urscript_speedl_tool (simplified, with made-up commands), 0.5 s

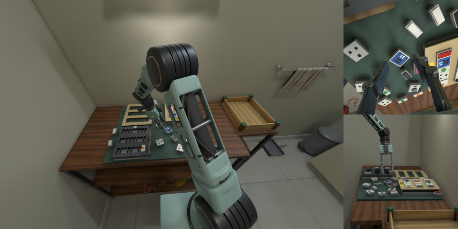R -64 592 517, 31 94 13, -8 -11 99, 57. Base. Camera 711, 0 70 71, 100 0 0

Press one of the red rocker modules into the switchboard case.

speedl(in_tool([-0.169, 0.199, 0.081, -0.17, 0.24, 0.07]), a=5)
rq_move(150)
set_base([0.000, 0.000, 0.000])
